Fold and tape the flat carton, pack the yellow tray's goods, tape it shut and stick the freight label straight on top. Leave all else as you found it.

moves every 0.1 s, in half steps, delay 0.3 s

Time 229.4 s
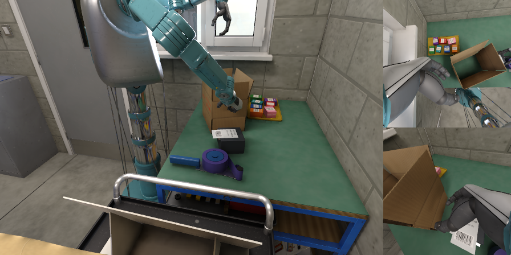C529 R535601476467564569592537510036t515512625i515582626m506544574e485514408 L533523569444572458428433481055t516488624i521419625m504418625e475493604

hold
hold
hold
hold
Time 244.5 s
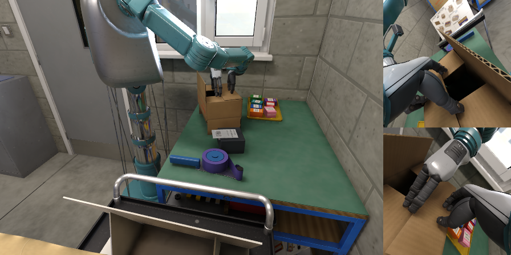C529 R548594519497600504496496600029t517525625i521569626m504569625e505533444 L527597524500600500486500599096t516508623i521396625m504393625e469528583

hold
Rt504496501 Lm499503500
hold
Lm499502501
Rt503497501 Lm499502501
hold
hold
Rt502497501
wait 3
Rt502497501
hold
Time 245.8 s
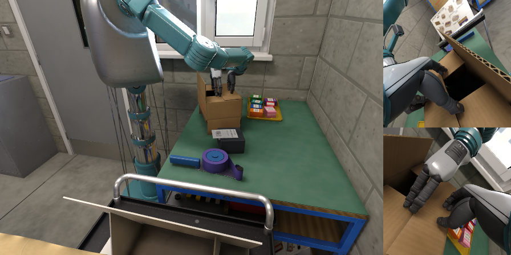C529 R548594519496600504496496600030t516524624i521569626m504569625e505533444 L527596524500600500486500599096t515508623i521396625m504394625e469528583

L502496502t500487503i500504500m500505500
Rt502496501 L502482502t500488502i500510500m500511500e507486515
Rt501496501 L497460505502500498500t500491501i500510500m500512500e509478541
L487434508501500494500t500497500i500507499m500512500e506472572
L474418513502500486500t500498500i500501499m500505500e497476592
L459414521502500477500t500501500m500499500e487474604
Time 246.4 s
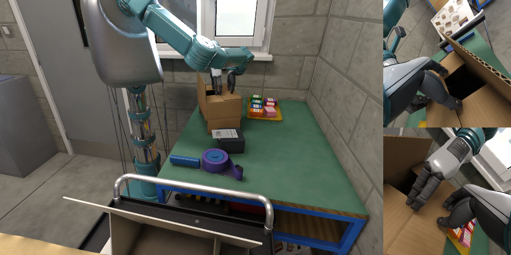C529 R548594519496600504496496600029t516524625i521569626m504569625e505533444 L527594524501600500486500599080t515498625i521405627m504402625e469527584

Rt501497500 L447420525503500471500t500488500i500508500m500503500e479474603
L438434527505500469500t499500500i500502500m500502500
L436452527505500467500t500493500i500506500m500504500
Rt501497501 L434472527504502465500t500505500i500498500m500501500
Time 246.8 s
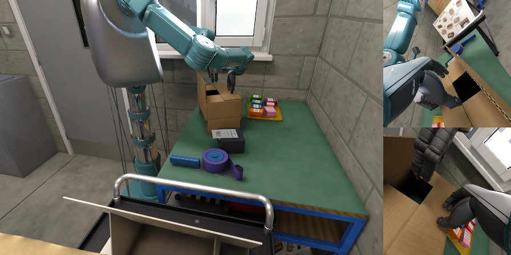C529 R548594519496600504496496600030t516524625i521569626m504569625e505533444 L521577528514599502486500599074t515496625i521408625m504407625e469522602

L432492528504502465500
Rt500497501 L432514530506502464500
L440530528504500465500
L454542526505500467500
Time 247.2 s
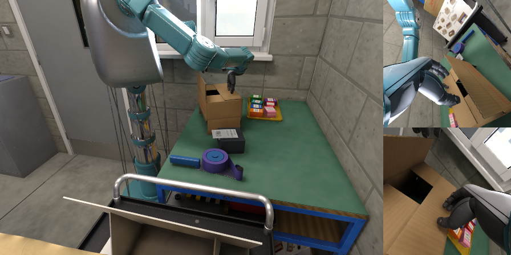C529 R548594519496600504496496600030t516524624i521569626m504569625e505533444 L509568534539592505486500599066t515493625i521413625m504411625e462519620

L477544520504500475500
L509536515503500483500
L534528510504498485500
L548522508507494483500
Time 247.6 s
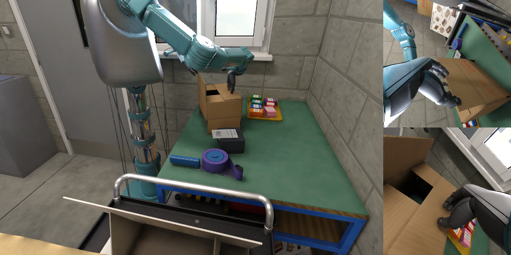C529 R548594519496600504496496600030t515524624i521569626m504569625e505533444 L498574540560580508486500599070t515495625i521411625m504411625e448529628

L552520506509494478500
Rt503496501 L549522504512496476500m500499500
Rt505496501 L546528507516500477500
Rt507496501 L540528508519508479500
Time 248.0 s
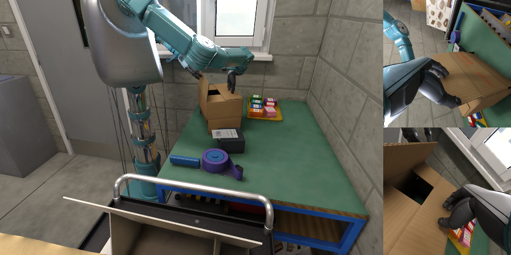C529 R548594519497600504496496600029t512525624i521569626m504569625e505533444 L505579542569571512484499599069t515496625i521411625m504411625e443535628

Rt508496501 L534528508517518481500m500498501
Rt509496501 L530526511515526483500m500497502
L530524511512530486500
Rt508497501 L532528511509532490500
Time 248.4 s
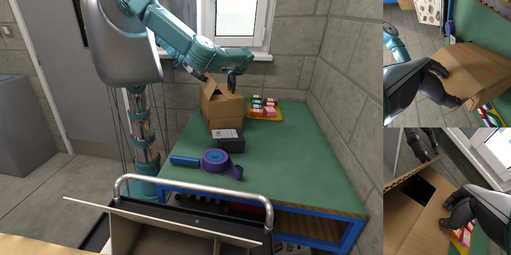C529 R548594519497600504496496600029t511524624i521569626m504569625e505533444 L513583543581557515487491599069t515496625i521411625m504413624e443539624

Rt508497501 L532526509502534498500m500501499
L532526511496536503500
L532528511490536504500
Rt506498501 L530532509487532504500
